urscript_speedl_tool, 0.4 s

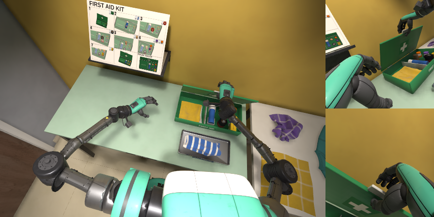R 366 754 546, 13 82 56, 19 -57 80, 37, tips 15 21 125, 21 73 126, 4 73 125, -13 74 121, -27 76 109. L -22 825 448, 63 77 14, -53 55 -64, 73, tips 15 -2 125, 21 -90 125, 4 -90 125, -13 -92 122, -28 -92 108. Base. Camera 1019, 5 87 48, 100 -5 0

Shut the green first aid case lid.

speedl(in_tool([0.001, -0.076, -0.012, -0.01, 0.00, 0.00]), a=5) # right
rq_move(156) # right
set_thumb([0.000, 0.000, 0.000]) # right
set_index([0.000, 0.000, 0.000]) # right
set_middle([0.000, 0.000, 0.000]) # right
set_ring([0.000, 0.000, 0.000]) # right
set_little([0.000, 0.000, 0.000]) # right
speedl(in_tool([0.000, 0.000, 0.000, 0.00, 0.00, 0.00]), a=5) # left
rq_move(61) # left
set_thumb([0.000, 0.000, 0.000]) # left
set_index([0.000, 0.000, 0.000]) # left
set_middle([0.000, 0.000, 0.000]) # left
set_ring([0.000, 0.000, 0.000]) # left
set_little([0.000, 0.000, 0.000]) # left
set_base([0.000, 0.000, 0.000])
